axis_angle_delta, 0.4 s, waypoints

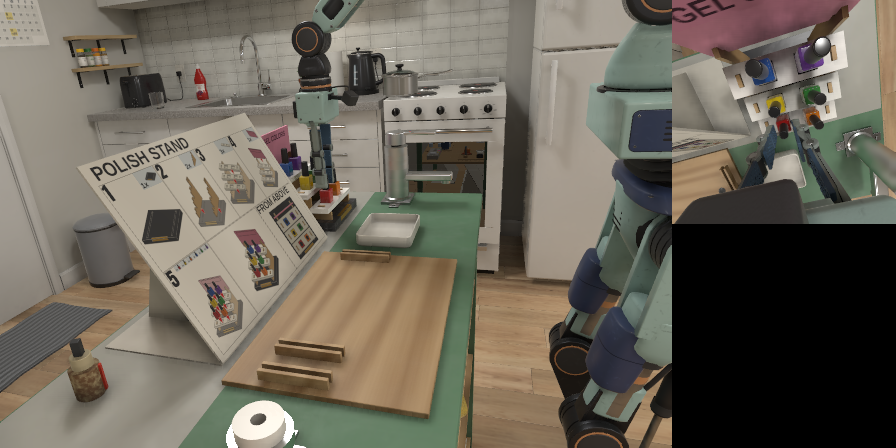R 616 -38 110, 0 -1 -100, -3 -100 0, 29. Base. Camera 271 905 376, 31 -88 -35, -95 -30 -8

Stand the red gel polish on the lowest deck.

position: -4.2 0.1 7.3
base: 0.0 0.0 0.0
